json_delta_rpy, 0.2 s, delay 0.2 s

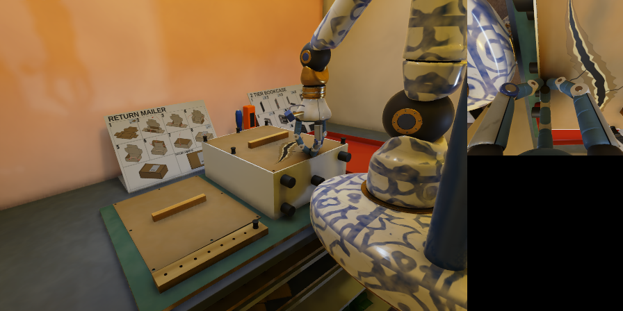R 305 -11 171, 0 0 -100, 84 -54 0, 7, tips 0 -12 146, 10 6 145, -10 6 146. Base. Camera -130 567 434, 76 -54 -35, -60 -80 -7

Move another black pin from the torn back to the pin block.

{"arm": {"position": {"x": -0.5, "y": 0.6, "z": 1.4}, "rotation": {"roll": 0.0, "pitch": 0.0, "yaw": 20.0}, "grip": 0.00}}
